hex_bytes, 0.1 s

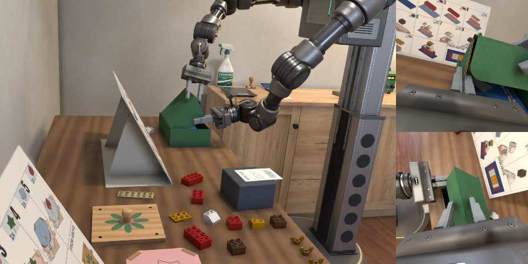R 8 331 1517, -6 84 -53, -95 -21 -23, 36. L 24 400 1435, -95 19 -26, -26 -1 96, 2. Base. Camera 502, 2 30 96, 100 -8 0

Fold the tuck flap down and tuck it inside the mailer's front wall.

7FC7FD80480C7FD800B1C80080080080A8027FFFFF800800800
